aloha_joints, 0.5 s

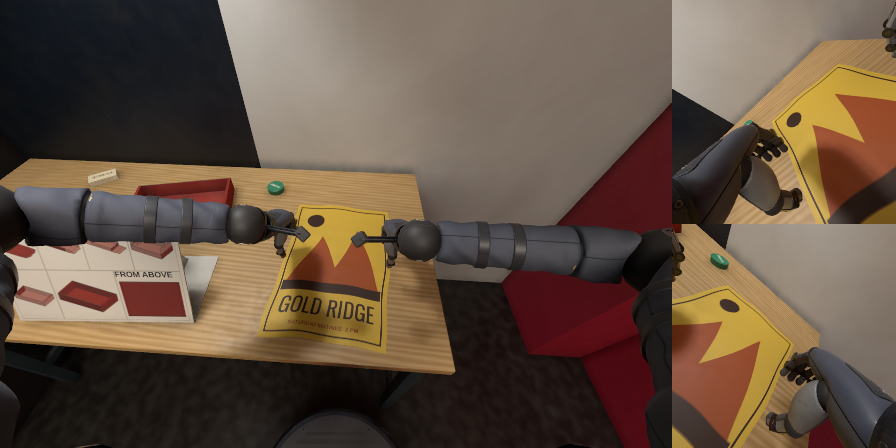R joints 71 42 -97 115 29 -73 87, 520 -132 889, 4 0 -100, 100 -3 4, 55, tips 15 12 125, 21 82 125, 4 82 125, -12 82 121, -27 84 109. L joints 88 40 -116 108 36 -51 83, 550 127 889, 3 -1 -100, -98 21 -4, 56, tips 15 -11 124, 21 -82 125, 4 -82 126, -13 -82 122, -27 -84 110. Torso joints 734. Base. Head 0 49. Camera 128 0 1443, 66 0 -75, 0 -100 0
[1.532, 0.694, -2.021, 1.882, 0.620, -0.892, 1.450, 0.58, 0.015, -0.011, 0.124, 0.021, -0.082, 0.125, 0.004, -0.082, 0.126, -0.013, -0.082, 0.122, -0.027, -0.084, 0.110, 1.247, 0.736, -1.695, 1.999, 0.505, -1.272, 1.522, 0.58, 0.015, 0.012, 0.125, 0.021, 0.082, 0.125, 0.004, 0.082, 0.125, -0.012, 0.082, 0.121, -0.027, 0.084, 0.109, 0.734, 0.000, 0.000, 0.000, -0.001, 0.852]

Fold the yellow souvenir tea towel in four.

[1.418, 0.630, -2.057, 1.757, 0.515, -0.821, 1.507, 0.58, 0.015, -0.011, 0.124, 0.021, -0.082, 0.125, 0.004, -0.082, 0.125, -0.013, -0.082, 0.122, -0.028, -0.085, 0.110, 1.164, 0.687, -1.760, 1.883, 0.410, -1.186, 1.586, 0.57, 0.015, 0.011, 0.124, 0.021, 0.082, 0.125, 0.004, 0.082, 0.125, -0.012, 0.082, 0.121, -0.027, 0.084, 0.109, 0.731, 0.000, 0.000, 0.000, -0.001, 0.855]
